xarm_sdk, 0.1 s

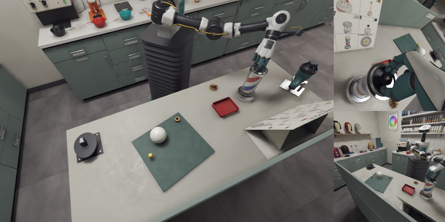R 639 -213 247, 0 0 -100, -4 -100 0, 34, tips 15 23 125, 24 71 125, 7 71 125, -10 40 66, -21 39 60. Base. Camera 503 -1049 841, -28 50 -82, 90 44 -4
arm.set_servo_cartesian([639.4, -212.6, 247.3, 180.0, 0.3, -2.4])
arm.set_gripper_position(297)
arm.move_thumb(15.1, 22.7, 124.7)
arm.move_index(23.6, 71.1, 125.3)
arm.move_middle(6.9, 71.3, 125.1)
arm.move_ring(-10.0, 39.9, 65.8)
arm.move_little(-21.3, 38.8, 59.7)
base.move(0.0, 0.0, 0.0)

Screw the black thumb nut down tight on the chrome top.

arm.set_servo_cartesian([639.8, -212.9, 266.9, 180.0, 0.3, -2.4])
arm.set_gripper_position(330)
arm.move_thumb(15.1, 19.9, 124.2)
arm.move_index(23.6, 73.2, 125.3)
arm.move_middle(6.4, 75.2, 125.2)
arm.move_ring(-10.2, 40.4, 65.5)
arm.move_little(-21.1, 38.8, 59.3)
base.move(0.1, 0.1, 0.0)
